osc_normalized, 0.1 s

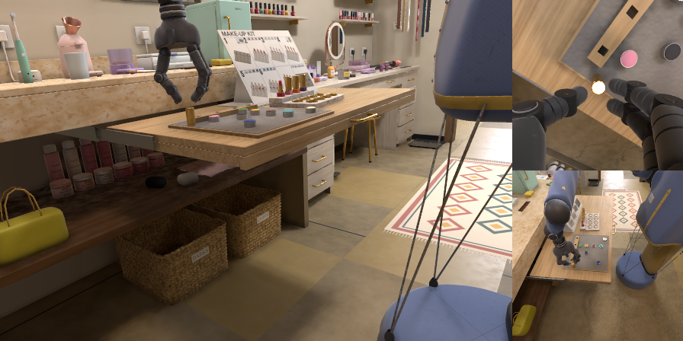R 736 241 906, -4 -2 -100, -93 -35 5, 26, tips 0 -25 176, 15 23 178, -15 24 178. Base. Camera 164 985 987, 44 -84 -31, -89 -44 -7

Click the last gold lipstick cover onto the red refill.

[0.003, -0.001, -0.073, 0.000, 0.000, 0.000, 0.66, 0.000, 0.000, 0.000, 0.000, 0.000, 0.000, 0.000, 0.000, 0.000, 0.000, 0.000, 0.000]
